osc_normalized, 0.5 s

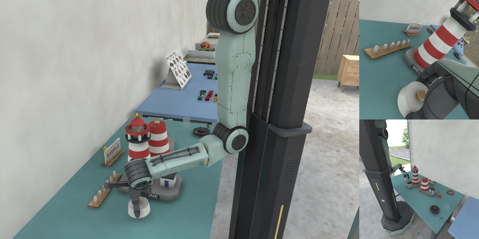R 361 -77 69, 0 0 -100, -27 -96 0, 72, tips 19 9 149, 31 100 150, 8 101 150, -13 52 68. Base. Camera 475 758 810, -28 -86 -42, -95 30 1

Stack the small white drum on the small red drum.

[0.260, -0.326, 0.303, -0.012, 0.005, 0.046, 0.01, 0.000, 0.000, 0.000, 0.000, 0.000, 0.000, 0.000, 0.000, 0.000, 0.000, 0.000, 0.000, 0.000, 0.000, 0.000]
